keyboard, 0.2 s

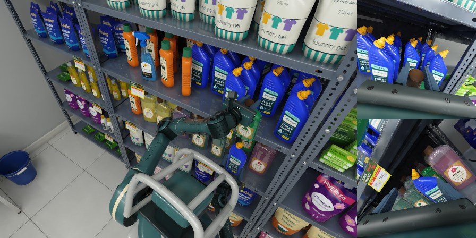R 269 932 610, 47 -5 88, 73 59 -35, 100. L 271 531 622, 70 7 71, 71 1 -71, 34. Base. Camera 1168, -1 71 70, 100 1 0

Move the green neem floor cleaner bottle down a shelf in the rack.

L> d9 r5 w12 x33
